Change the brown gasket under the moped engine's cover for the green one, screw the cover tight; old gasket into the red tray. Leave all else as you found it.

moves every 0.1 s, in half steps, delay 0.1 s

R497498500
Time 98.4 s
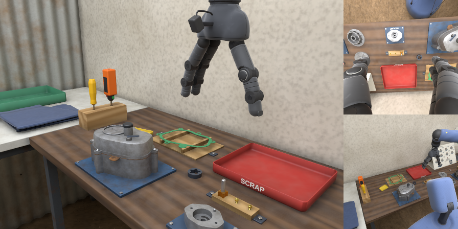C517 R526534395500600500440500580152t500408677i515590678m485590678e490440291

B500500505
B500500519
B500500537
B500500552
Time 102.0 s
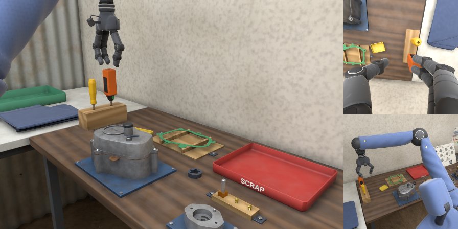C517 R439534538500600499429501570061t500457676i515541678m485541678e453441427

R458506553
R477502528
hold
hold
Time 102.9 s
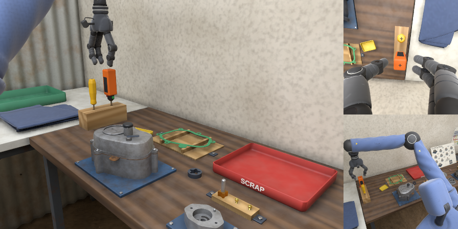C517 R433535546500600500429500571063t500456676i515542678m485542678e447444433

hold
hold
hold
R515518509500502500500
R529540518500504500500t500504500i500496500m500496500
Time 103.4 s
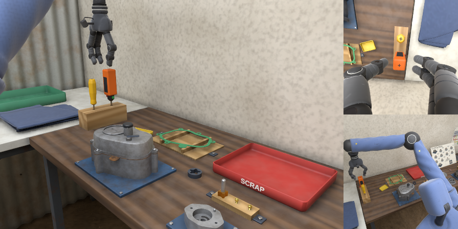C517 R433535546500600500429500571063t500456676i515542678m485542678e448445434

R525564516t500505500
R511576507t500503500i500498500m500498500
R500574500t500506499i500496500m500496500e532536521
R496560498t500500501i500499500m500499500e522528516
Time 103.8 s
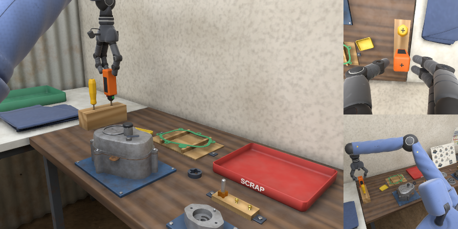C517 R437550549500600500430500572057t500460676i515539678m485539678e454452438

R496532498t500499500
R497510500
R497498500500500500500t500499500
Rt500504500i500496500m500496500
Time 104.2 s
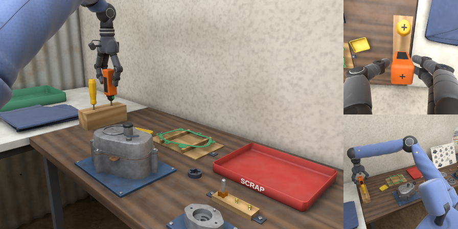C517 R437556549500600500430500572055t500460676i515538678m485538678e456454438

Rt500512500i500489500m500489500
Ri500489500m500489500
Rt500511500i500489500m500489500
Rt500504498i500497499m500497499
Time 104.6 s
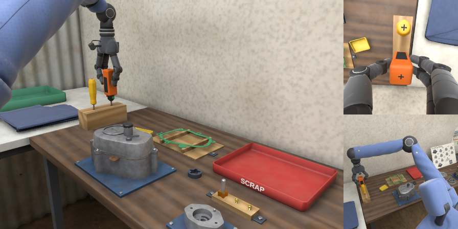C517 R437556549500600500430500572039t500469677i515530678m485530678e456454438

Rt500512495i500492497m500492497
Rt500520492i500486495m500486495
hold
R496490498t500521493i500484495m500484495
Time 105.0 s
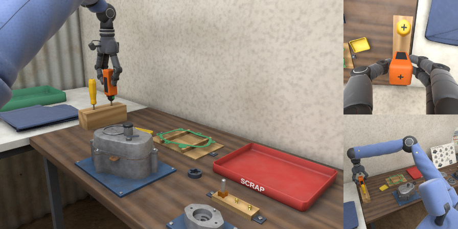C517 R437556549500600500430500572037t500470676i515529677m485529677e456454438

R496464498
R497434500
R497406500
R498392497
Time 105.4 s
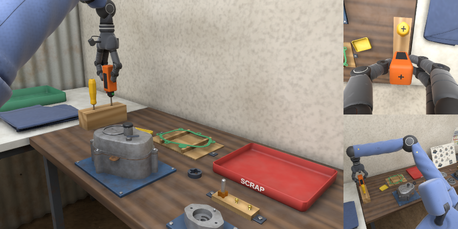C517 R437548549500600500430500572036t500471676i515529677m485529677e452450436

R501388489e438454482
R508400474e446444466
R523430442499496498500e491444443
R535462415499492498500e542454424
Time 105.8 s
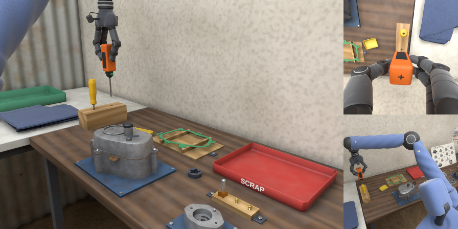C517 R439526545500600500430500572036t500471676i515529677m485529677e444438428

R545482399500492500500e572464413
R547488398500492500500e574470412
R543490398498492501500e569474413
R538490399498492501500e562478416
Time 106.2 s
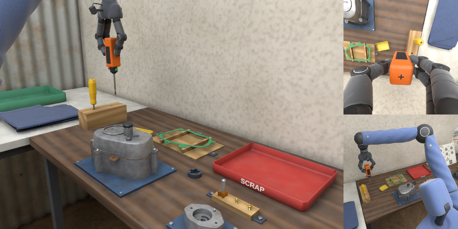C517 R448523524500600501426500567036t500471676i515529677m485529677e460430408

R540490398497494500500e558482415
R541492397497494500500e554484413
R541490400497492500500e548486412
R541490400497492500500
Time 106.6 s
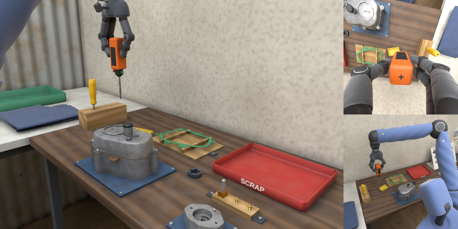C517 R457522503500600500423500563036t500471676i515529677m485529677e472426387

R541490400499492498500e554502413
R543490398500492500500e551504409
R543490398498492501500
R540490398497494500500
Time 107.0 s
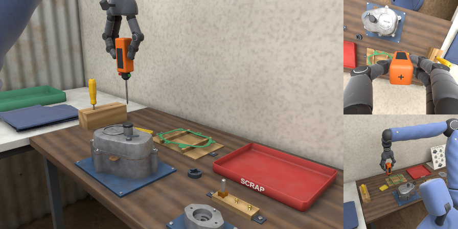C517 R466521481500600501419499558036t500471676i515529677m485529677e483426366

R540490398497494500500e526502409
R541488400497492500500e523502406
R541488400497492500500e520506406
R541490400497492500500e519508407
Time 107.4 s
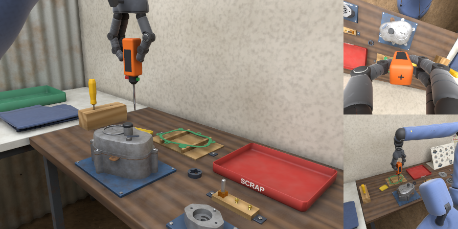C517 R475520460500600501416499554036t500471676i515529677m485529677e489427345

R543490398499492498500e516512404
R541490400499492498500e513514406
R538500402496494498500e512518415
R535512412496494495500e510518429
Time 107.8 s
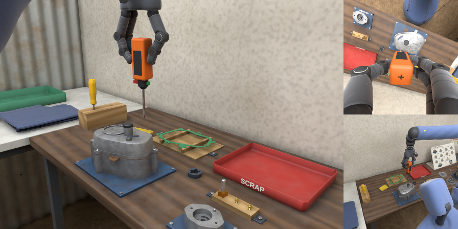C517 R484519439500600501413499549036t500471676i515529677m485529677e492431324

R523534442489496483500e494498479
R508554471484498472500e477476536
R495570496479500466500e469466577
R492574503480500465500e457460592
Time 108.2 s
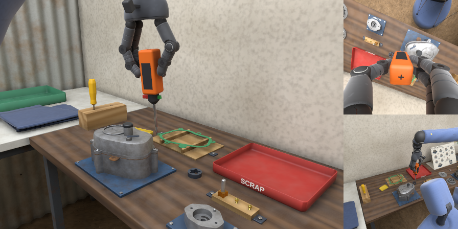C517 R489529427513599493412514546036t500471676i515529677m485529677e489428328

R494568502484500469500e458466586
R494550499487500477500e471478571
R496526498493500488500e489492541
R497506500499500496500t500519494e498500514
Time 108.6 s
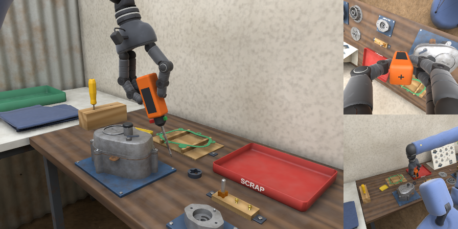C517 R489542428531593482417536543036t500471676i515529677m485529677e482423342

hold
hold
hold
hold
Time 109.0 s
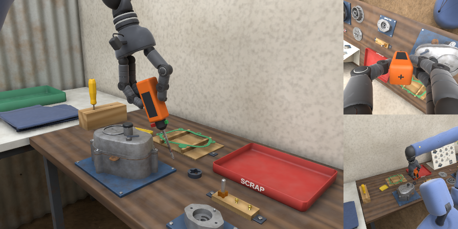C517 R489543427532593483418536543036t500471676i515529677m485529677e482423342

R496494501
R496494501
hold
hold
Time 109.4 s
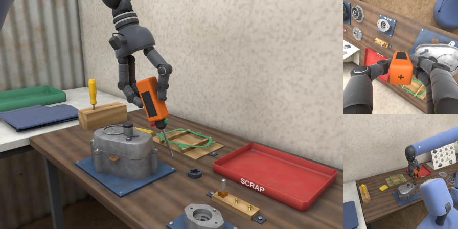C517 R489542428532593483417536543036t500471676i515529677m485529677e482423342

R494518502
R491538502500500497500
R490550500
R490544500500500497500e517514525
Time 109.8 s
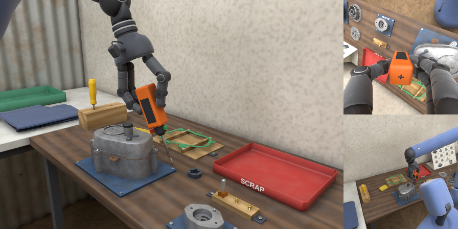C517 R488550428533593483418537543036t500471676i515529677m485529677e485425346

R486532501e510508523
R481516508e505504519
R478508507e504504518
R479506509e501504517
